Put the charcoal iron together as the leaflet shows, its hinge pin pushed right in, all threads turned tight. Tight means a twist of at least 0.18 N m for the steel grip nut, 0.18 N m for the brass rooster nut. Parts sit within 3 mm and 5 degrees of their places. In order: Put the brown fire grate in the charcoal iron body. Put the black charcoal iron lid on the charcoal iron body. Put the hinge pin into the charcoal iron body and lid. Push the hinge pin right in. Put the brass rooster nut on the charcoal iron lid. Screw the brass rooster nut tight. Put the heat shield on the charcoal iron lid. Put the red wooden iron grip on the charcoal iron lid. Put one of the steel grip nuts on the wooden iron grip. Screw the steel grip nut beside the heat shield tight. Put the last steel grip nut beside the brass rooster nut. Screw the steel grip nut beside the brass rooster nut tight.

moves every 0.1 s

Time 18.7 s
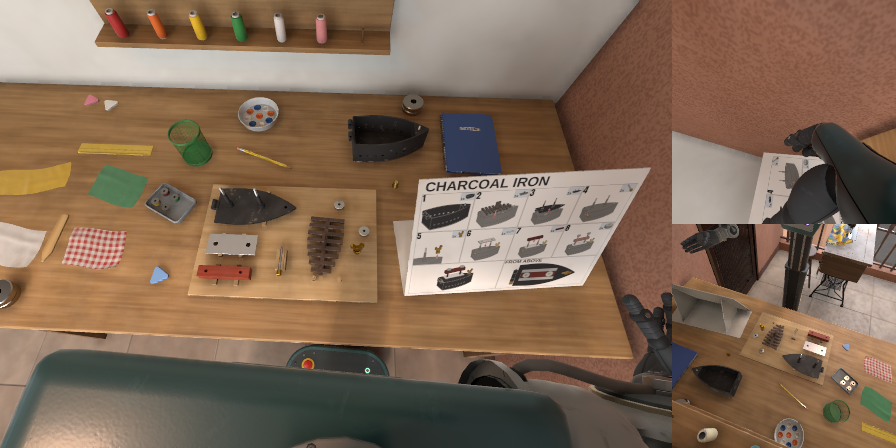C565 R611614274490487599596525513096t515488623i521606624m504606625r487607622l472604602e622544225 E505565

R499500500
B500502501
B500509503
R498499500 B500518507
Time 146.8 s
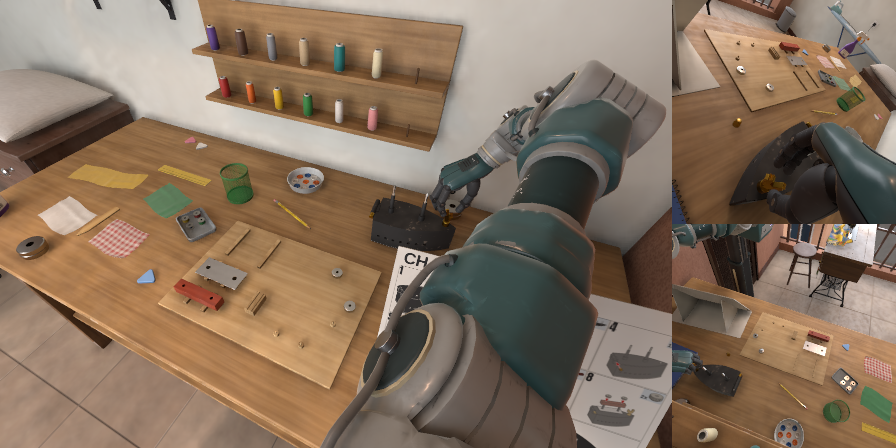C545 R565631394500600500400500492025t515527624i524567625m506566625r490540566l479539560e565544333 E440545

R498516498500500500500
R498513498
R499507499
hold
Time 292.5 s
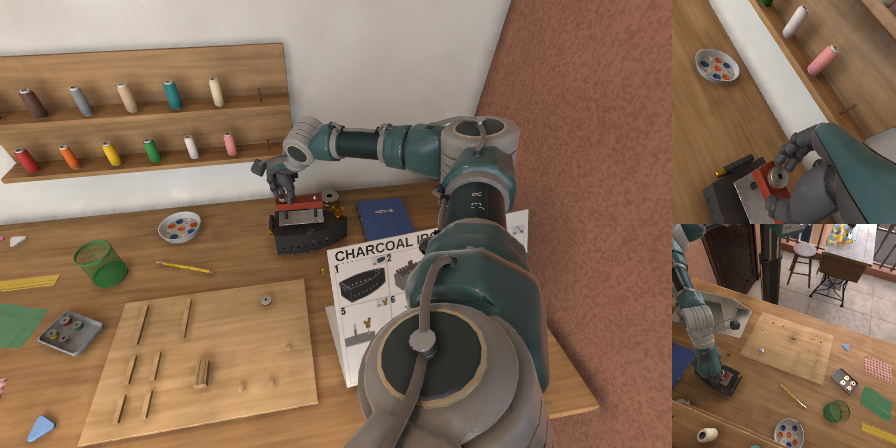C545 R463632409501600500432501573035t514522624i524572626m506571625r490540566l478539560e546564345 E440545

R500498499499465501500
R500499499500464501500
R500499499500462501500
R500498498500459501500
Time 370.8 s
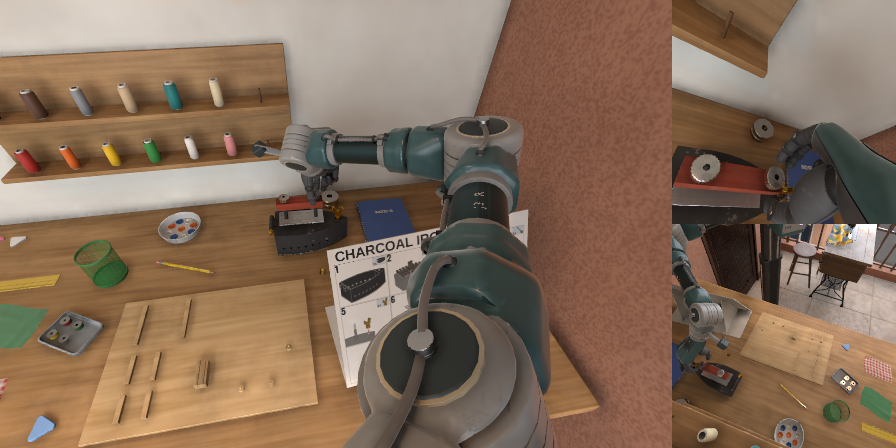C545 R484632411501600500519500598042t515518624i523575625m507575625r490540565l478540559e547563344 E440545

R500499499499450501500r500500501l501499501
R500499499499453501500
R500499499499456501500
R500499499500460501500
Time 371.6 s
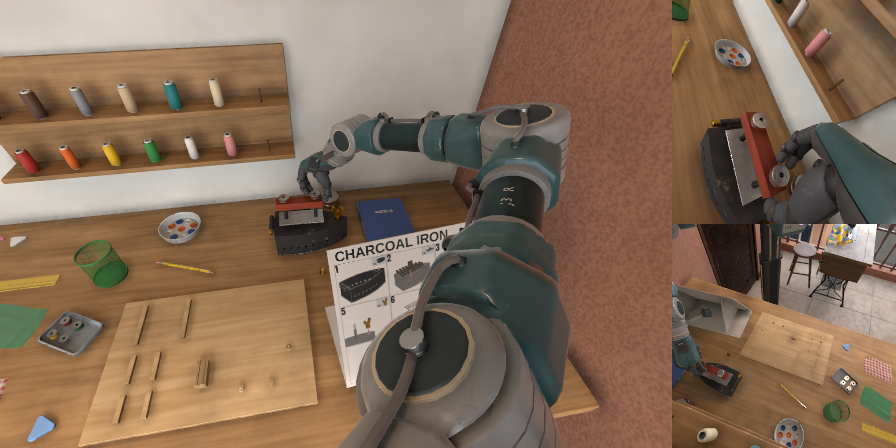C545 R484632411501600500424500565042t515518624i523575625m507575625r490540566l479539560e557557340 E440545

R500498499500467501500
R499498498499463501500
R499498499499458501500
R498498499500454501500
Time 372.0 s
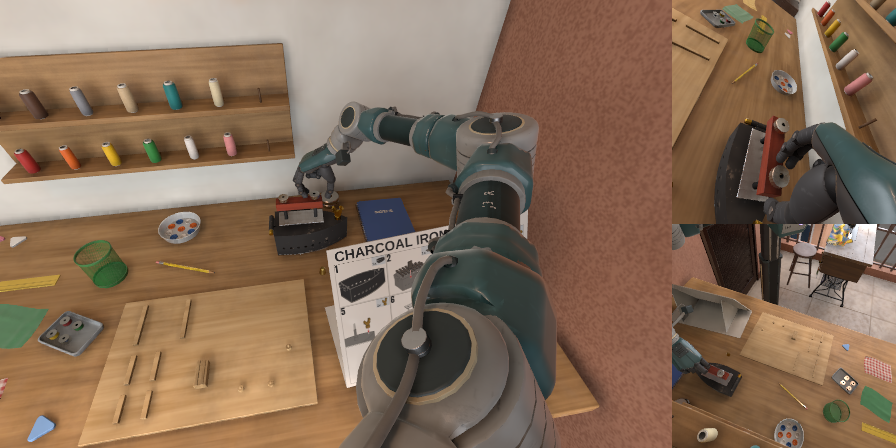C545 R484631412500600500401500513042t515518624i523575625m507575625r490540566l479539560e550561343 E440545

R499498499500454501500e450522516
R499498498500460500500
R499497498500475500500
hold
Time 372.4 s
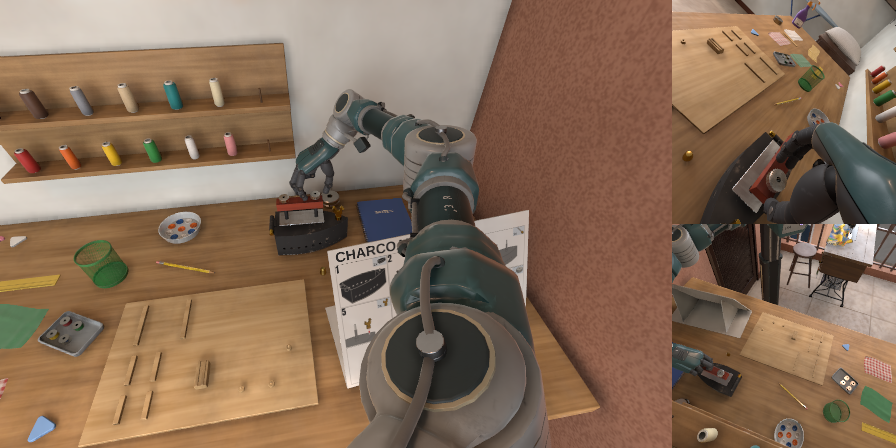C545 R483631412499600500405499468042t515518624i523575625m507576625r490540566l479539560e534568347 E440545

hold
hold
R502500497t500501500
Rt500507500i500494500m500494500
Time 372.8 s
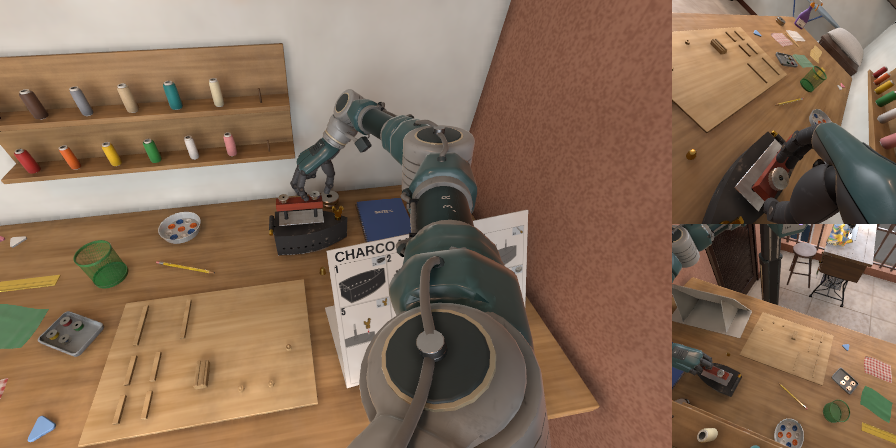C545 R484632412500600500405500468042t515519624i523575625m507575625r490540566l479539560e533568348 E440545

Rt500512500i500489500m500489500
Rt500512500i500489500m500489500
Rt500501500i501500500m499500500
Rt501503498i500500499m500499499r500500499l500500499
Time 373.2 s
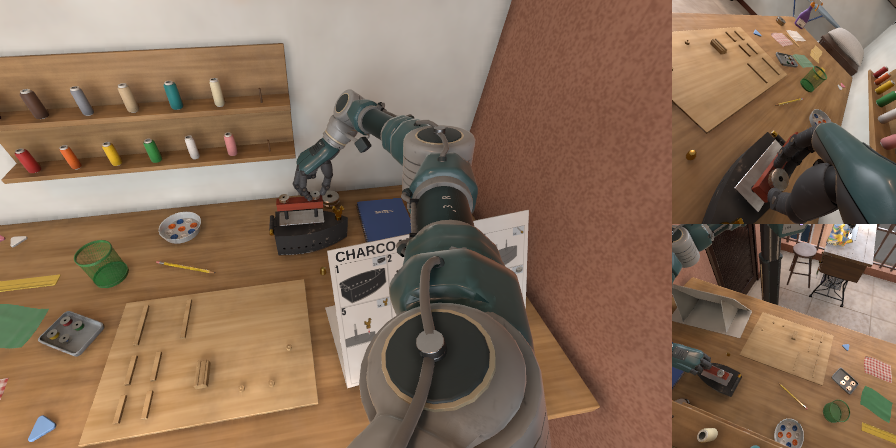C545 R484632412500600500405500468022t515529625i524566625m506567625r490540566l479539560e533568348 E440545

Rt501507497i499498499m500497498r500500497l500500497
Rt501515496i499492499m500491498l501500497
Rt501513497i499492499r500500497
Rt500508498m500493498r500500497l501501497
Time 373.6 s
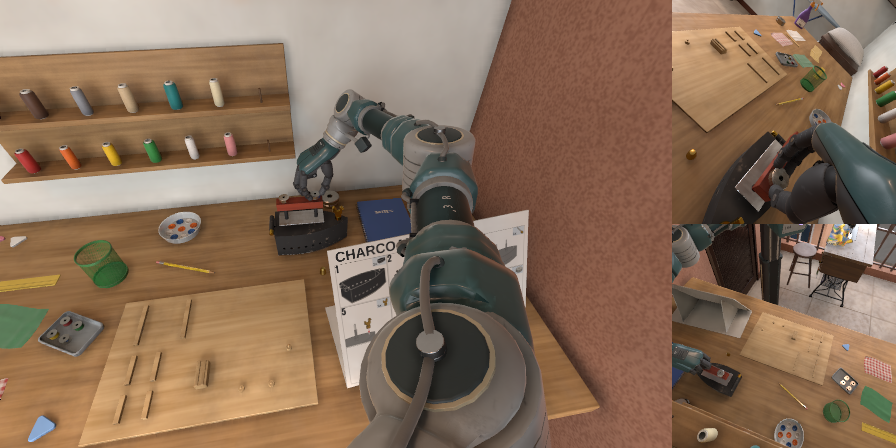C545 R484632412500600500405500468018t516532623i523565625m506566625r490540563l479539557e533568348 E440545

Rt501509498i499495499
R501500498500502500500r500500497l500500498
R501500498500512500500r500500497l500500498
R501500497500523500500t501511497i499494498l500500498
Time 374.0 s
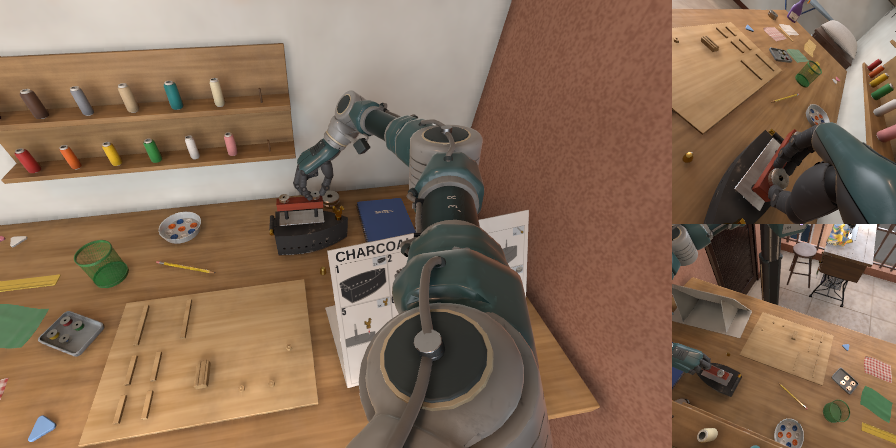C545 R484632412500600500403500478019t516532623i523565625m507566625r490540559l479540553e536568347 E440545

R502499497500529500500t501512496r500501498l500501498
R502500497500530500500m499493498
R501500498501531500500i499493498r500501499l500501499
R501500498501531500500
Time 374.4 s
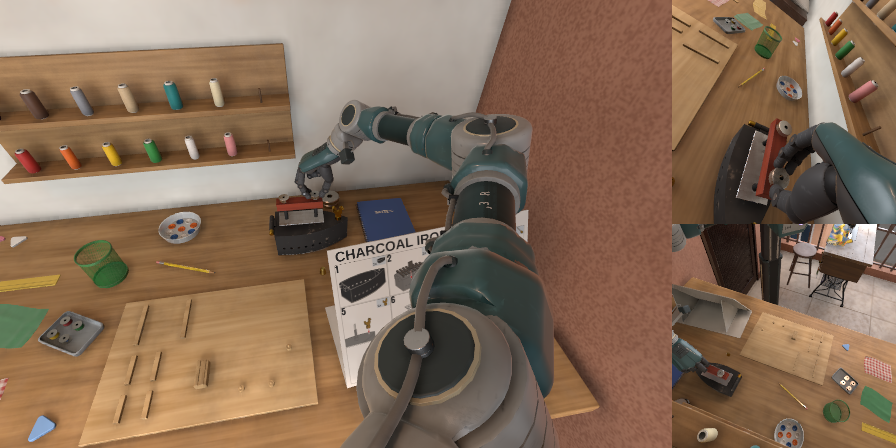C545 R484632412500600500402500519018t515533623i523566625m506566625r491541557l479541552e549562343 E440545

R501500498501531500500t502510497r499501499l500501499
R501500498500531499500
R501500498500531499500
R502500498501531500500t501510497r500501499
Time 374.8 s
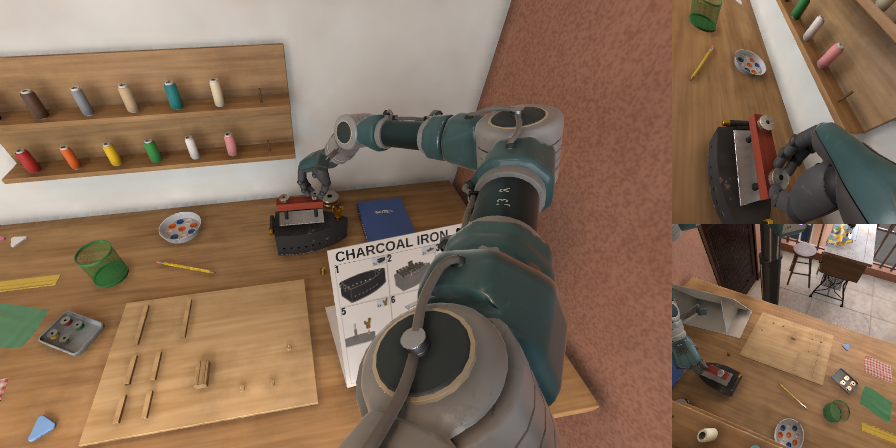C545 R484631411500600500419500558018t516533623i524566625m506566625r490542557l478542551e556558341 E440545

R502500499501531500500
R502500499501531499500
R502500499501531499500
R502500499501531499500
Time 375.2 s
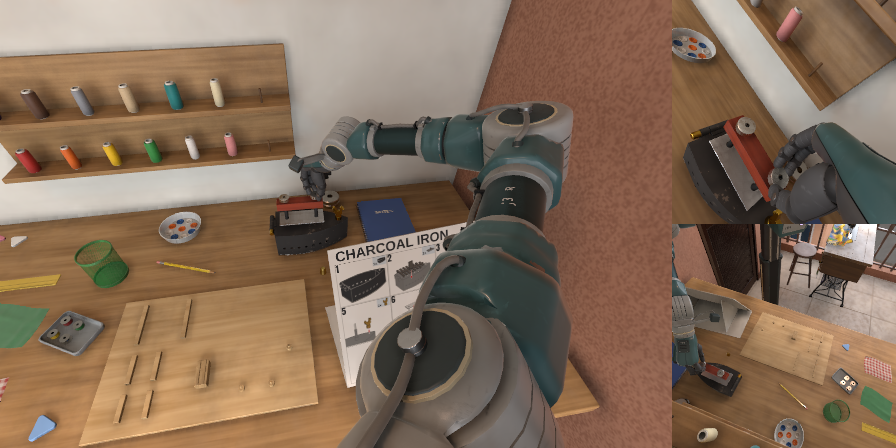C545 R483632411499600500449499586018t516533623i524566625m506566625r490542556l478542551e557556340 E440545

R502499499500531499500
R503499499500531499500
R503499499501531500500
R503499499501531499500
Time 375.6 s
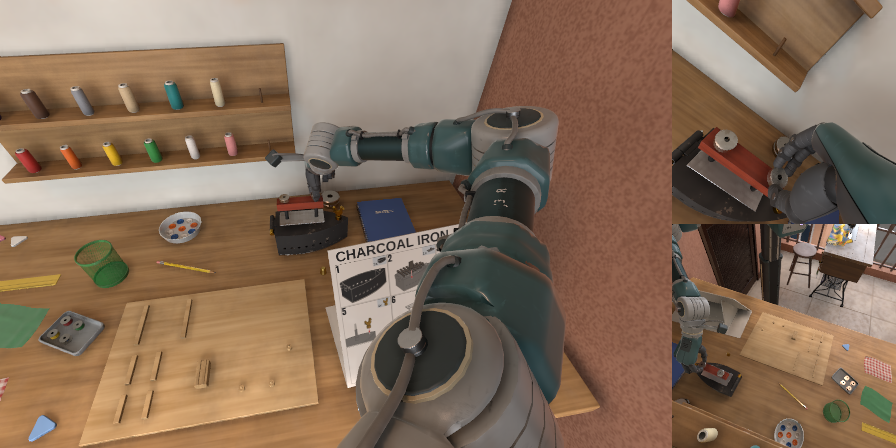C545 R483632411499600500489500599018t517532623i524566625m506565625r490542556l478542551e555559341 E440545

R502499499501531499500
R502499499500531499500t498511497m501496499r500501500
R503499499500531499500
R503499499500532499500e476510509
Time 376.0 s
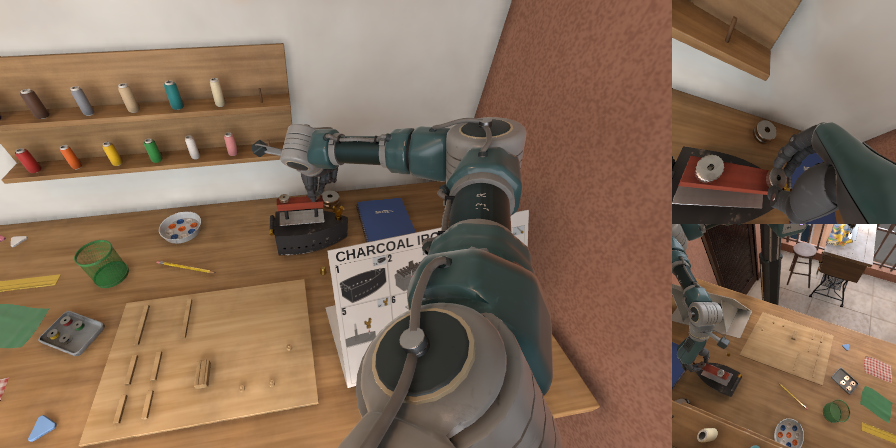C545 R483632411499600500526500597018t516531624i524566625m507564625r490543556l478542551e548564344 E440545

R502499499500532499500
R502498499500531499500
R502499498500531499500
R502499498500529499500t500514495i499494498
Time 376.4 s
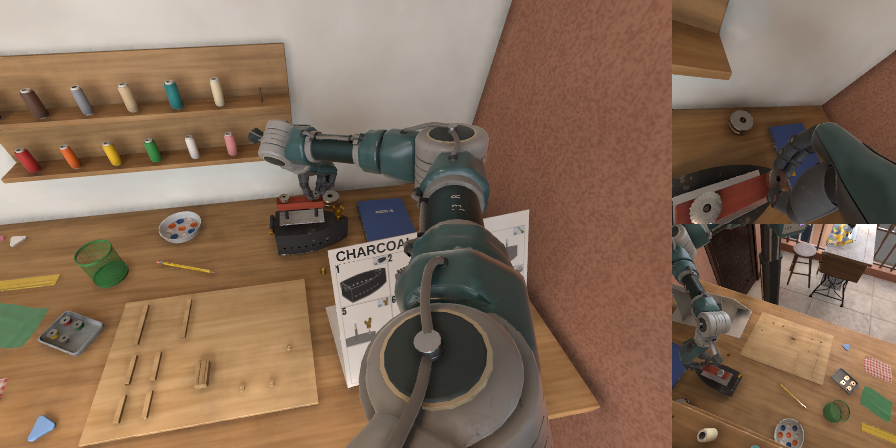C545 R483631411499600501563500577019t515531624i524565625m507564625r490543556l478542551e538567347 E440545

R502499498500519499500
R503499498499508499500
hold
R503498498
hold
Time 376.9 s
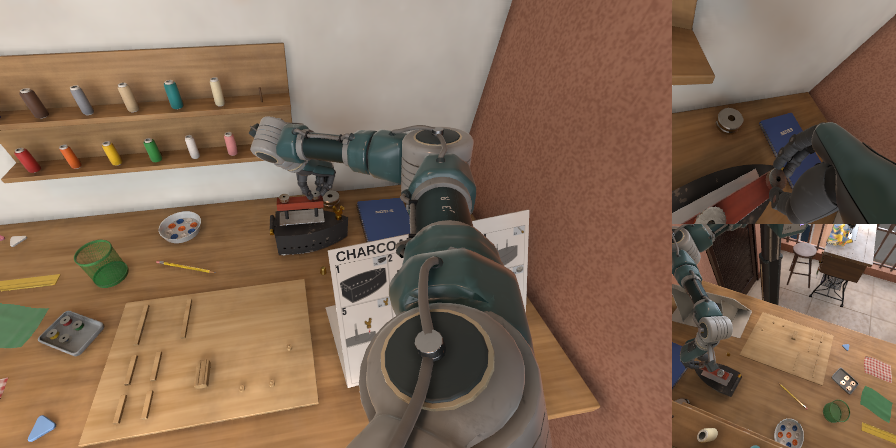C545 R483631411500600500575500566019t514531624i524565625m507564625r490543556l478542551e534569348 E440545

Rt501507498i499497499m500499499
Rt500499500i500499500m500499500
Ri500501500m500501500
Rt499499500i500502500m500502500
Rt500499500i500503500m500504500
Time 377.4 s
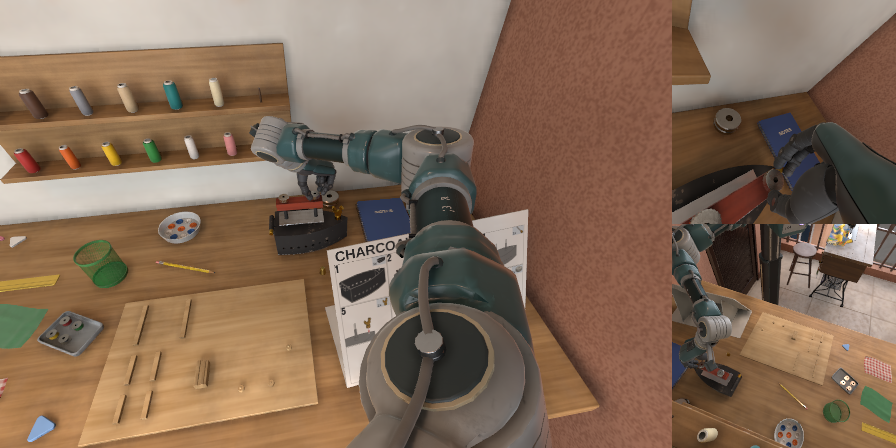C545 R484631411500600500576500565024t514527624i524566625m507565625r490543556l478542551e533569348 E440545

R500500498500500500500t500499500i500503500m500504500
Rt500496500i500504500m500505500r500498503l500499503
Rt500495500r500497504
Rt501496500m500503500r500498506l500498506
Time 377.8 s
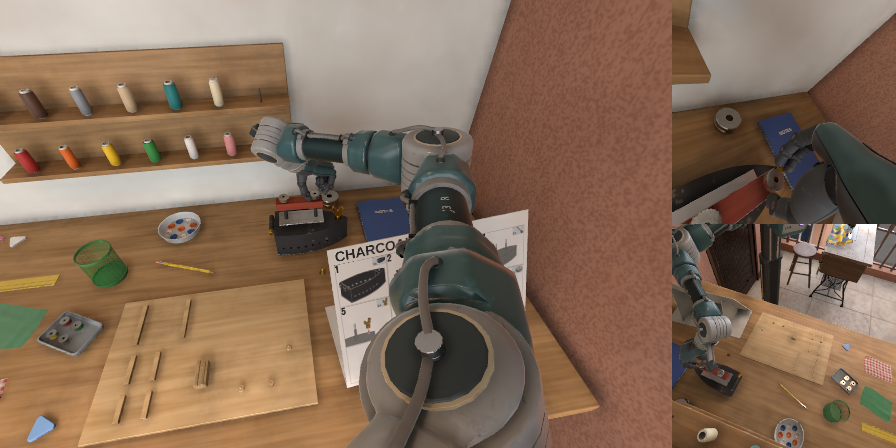C545 R484632411500600500576500565032t514523624i524570625m507570625r490540559l478541554e533569348 E440545

Rt501499500
R500499499500490500500l500500503
R501499499500472500500r500500502l501500502
R502499498500457500500r500500502
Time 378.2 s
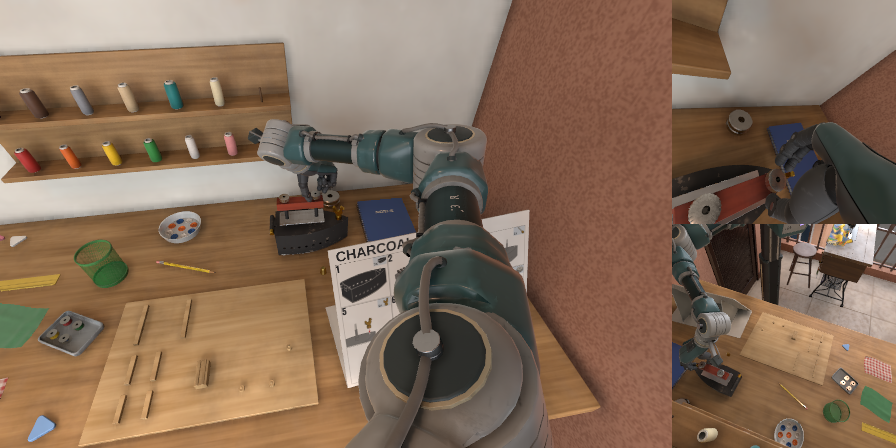C545 R484632411500600500558500582033t515523624i524571625m507571625r490540563l478540558e537568347 E440545

R503499498499451501500r500500502
R501499498499450501500r500500502l500500501
R501499498499450501500
R500499498500452501500
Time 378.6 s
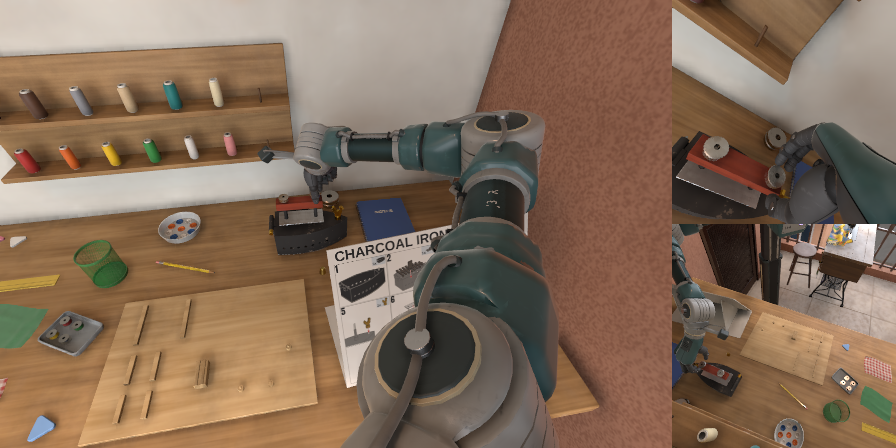C545 R484631411500600499492501600033t515523624i524571625m507571625r490540566l479539559e552560342 E440545

R501499499500455501500
R500500499499458501500
R500499499499462501500
R500499499500466501500i500500501
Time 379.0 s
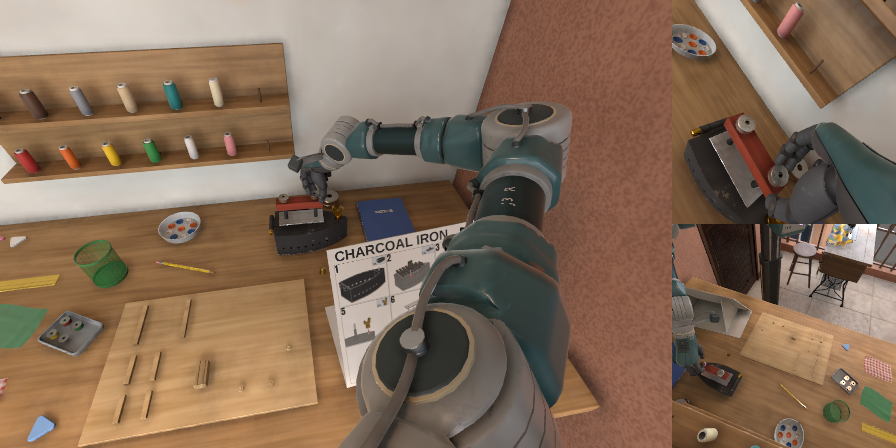C545 R484632411501600499440501580033t515523624i524571625m507571625r490540566l478539559e557557340 E440545

R501498499500468501500
R501498499500468501500
R500498499500467501500
R499498498500465501500
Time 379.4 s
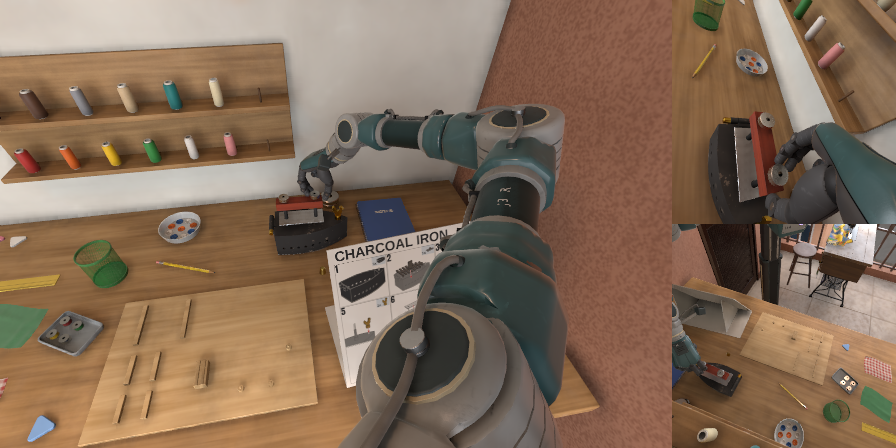C545 R484631412501600500412500547034t515523624i524572626m507571625r490540566l478539559e556558340 E440545

R498498498499461501500i500499499
R499498498500456501500
R499498499500454501500e456522516
R500498500500454501500i500501500
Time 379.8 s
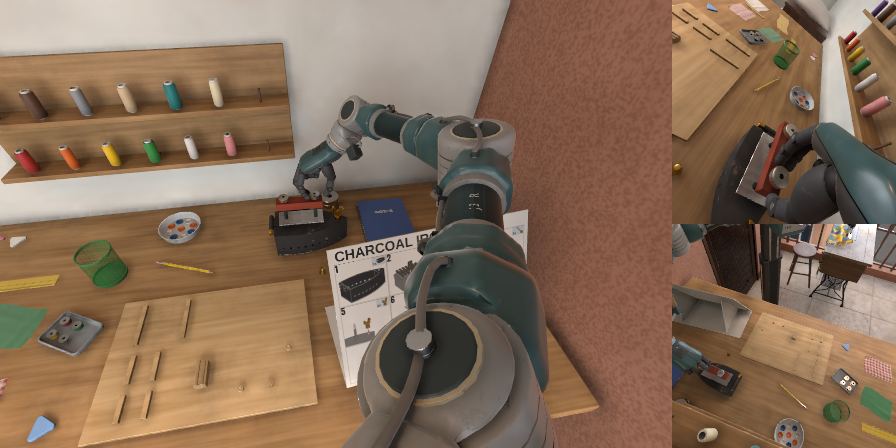C545 R484631412500600500400500497033t515523624i524571625m507571625r490540566l478539559e545565345 E440545

R499497499500467501500
R500499496500484500500
R502499496500496499500
hold
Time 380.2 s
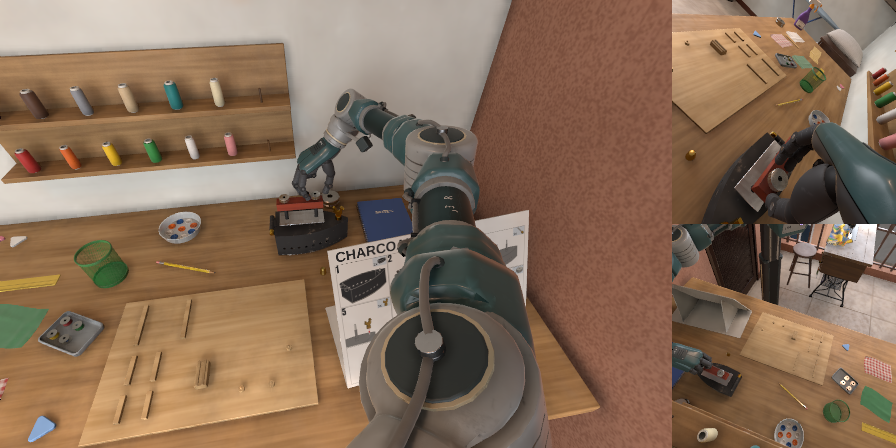C545 R484631411499600500405499468034t515523624i524571625m507571625r490540566l478539559e534568347 E440545

hold
R499501498t500503500i500497500m499497500
R499501498t500508500i500492500m499491500
Rt500501500i499500500m499500500
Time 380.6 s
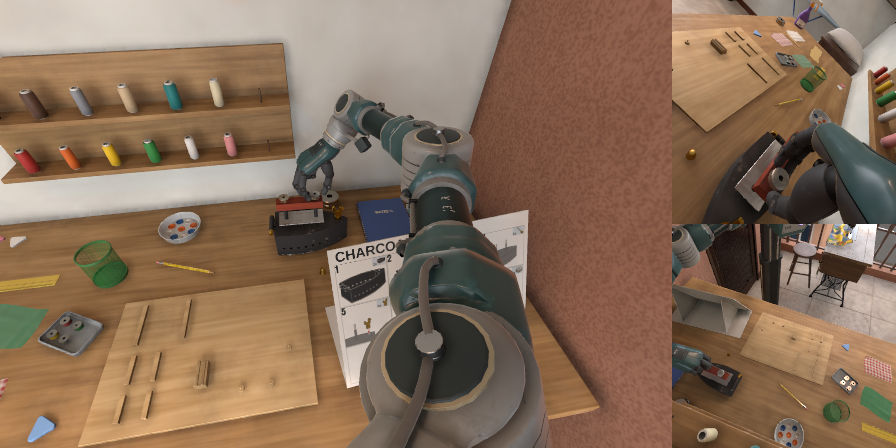C545 R483632412499600500405499468024t515527624i524567625m506567625r490540566l478539559e533569348 E440545

Rt500507499i499498500m500498500r500500499l500500499
Rt501510497i499496499m500496498r500500497l501500497
Rt501515496i500492498m500492497
Rm500493498r500500497
Rr500500497l500500498
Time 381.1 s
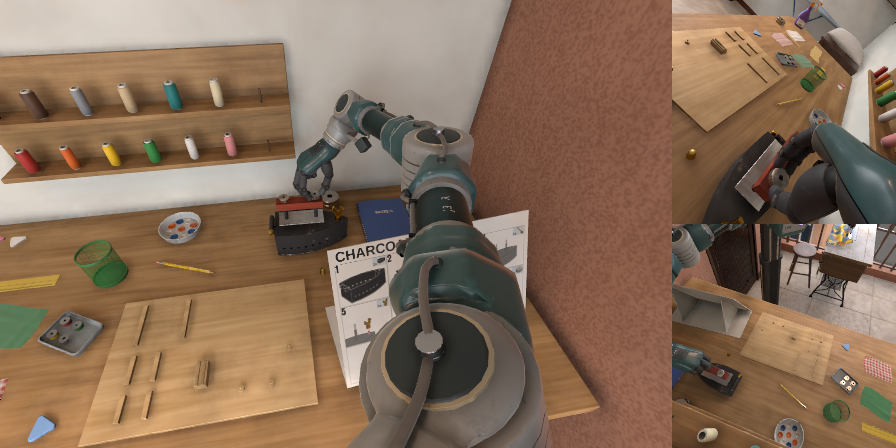C545 R484632412500600500405500468019t516532623i524566625m506566624r490540563l479540556e533569347 E440545

Ri499494499l500500498
R501499498500502500500t501511497m500494498r500500497l500501498
R501499497500512500500r500500497l501501498
R501500497500523500500i499494498m500493498l500501498
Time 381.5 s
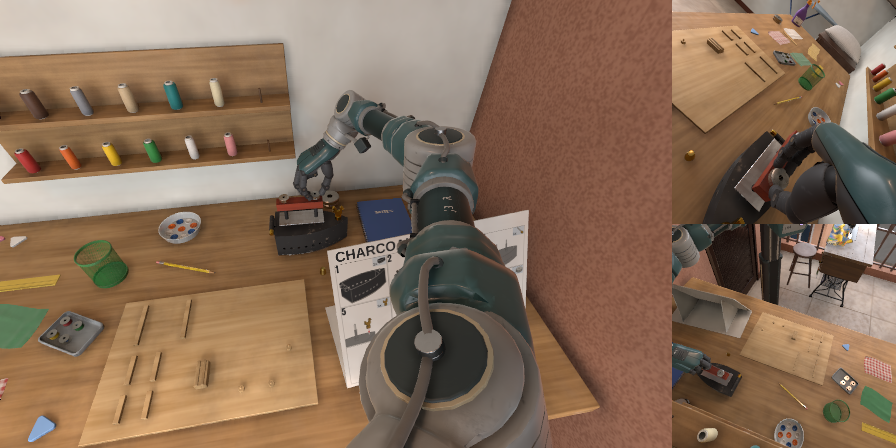C545 R484632412500600500405499470018t516532623i524565625m506566625r490540560l479540554e536568347 E440545

R501499497501529500500
R501500497501530500500r500501498l500501498
R501500497500531499500
R501500498500531500500
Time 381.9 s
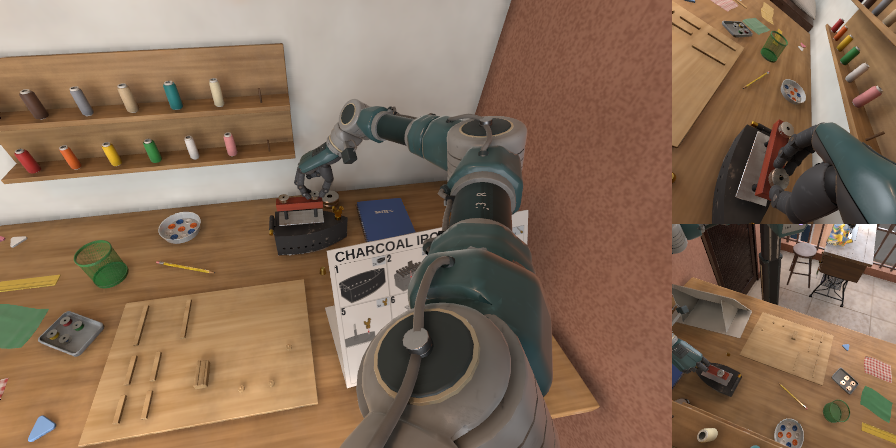C545 R483632412500600500401500514018t515532623i524565625m506566625r490541557l479541552e549562343 E440545

R501500498500531500500t502511497r499501499
R501500498501531500500
R501500498500531499500
R501500498500531499500i499493499r500502499
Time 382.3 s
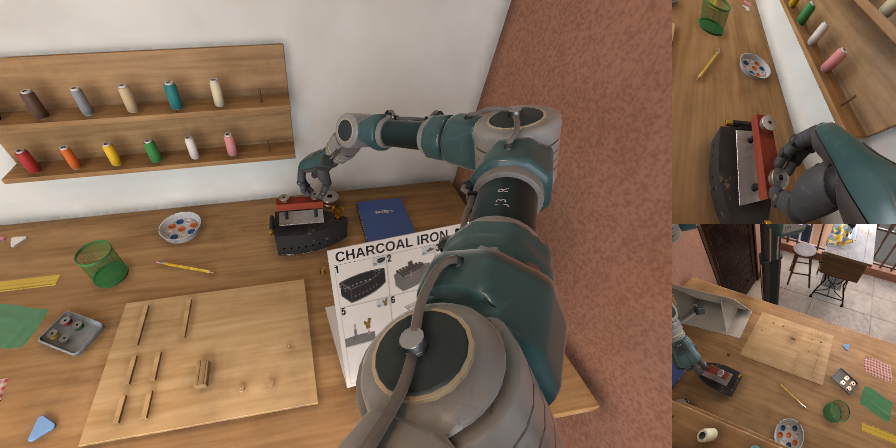C545 R483632411499600500416500554018t515533623i524566625m506566625r490542556l479542551e556558341 E440545

R501500499501531499500
R502500498501530499500
R502500499501531500500
R502500499500531500500
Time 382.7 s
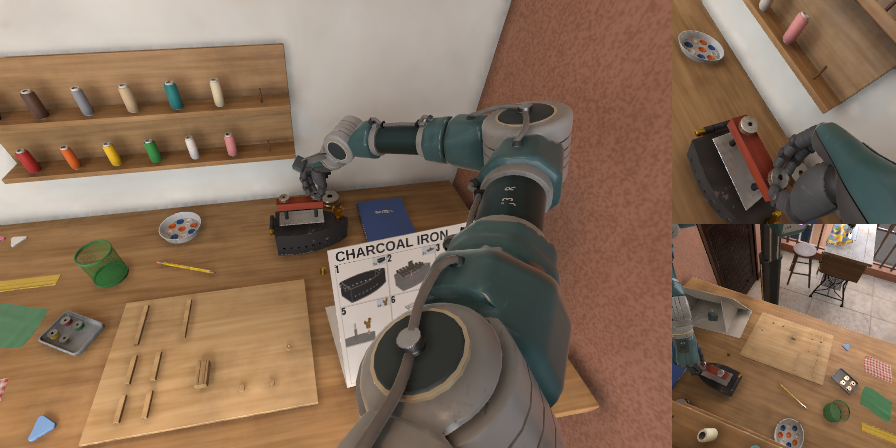C545 R483632411499600500445500583018t516533623i524566625m506566625r490543556l479542551e557556340 E440545

R501500499500531500500
R501500499500531499500
R501499499501531499500
R502499499501531499500
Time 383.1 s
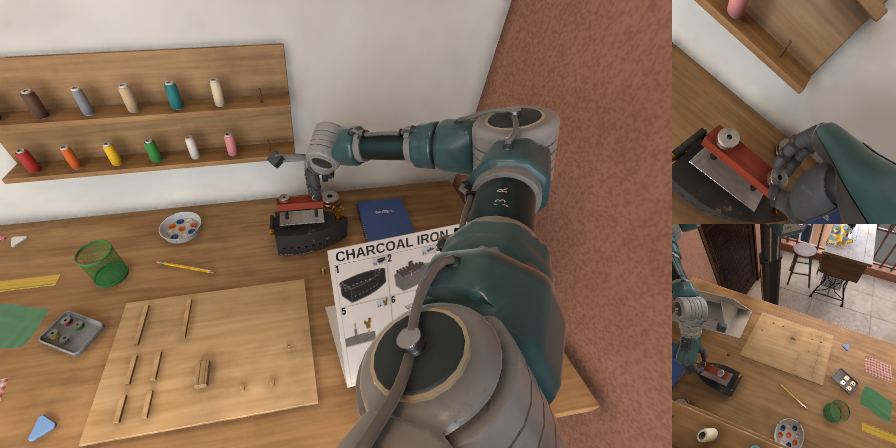C545 R483632411499600500484500599018t517532623i524566625m506565625r490543556l479542551e554559341 E440545

R502499499500531500500
R502499499500531500500
R502499499500531499500e478512509
R501499499500531499500
